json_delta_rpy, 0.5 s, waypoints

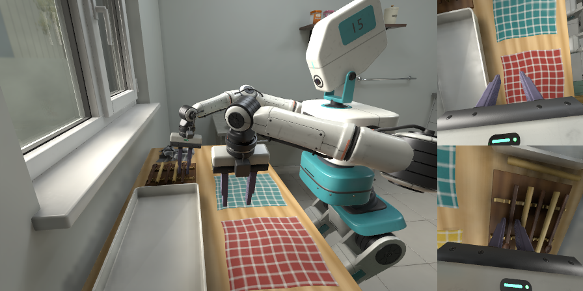R 645 -140 27, 14 0 -99, 99 2 14, 24. L 474 270 132, 0 -26 -97, -100 -1 0, 52. Base. Camera 561 803 485, -7 -94 -34, -100 8 -1

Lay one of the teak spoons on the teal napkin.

{"right": {"position": {"x": 0.1, "y": -0.1, "z": 0.4}, "rotation": {"roll": -0.3, "pitch": 0.0, "yaw": 0.0}, "grip": 0.13}}
